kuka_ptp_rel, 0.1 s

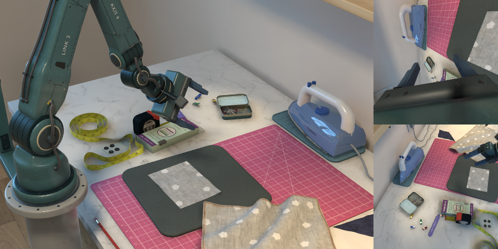R joints -16 23 145 10 -36 -93, 422 78 197, 76 7 -65, -60 -33 -73, 85. Camera -251 -1115 968, 41 76 -51, 87 -49 -2

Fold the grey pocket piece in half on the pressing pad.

PTP_REL {A1 1.21, A2 0.36, A3 -0.39, A4 -1.12, A5 2.28, A6 8.39}
GRIP(80.9)
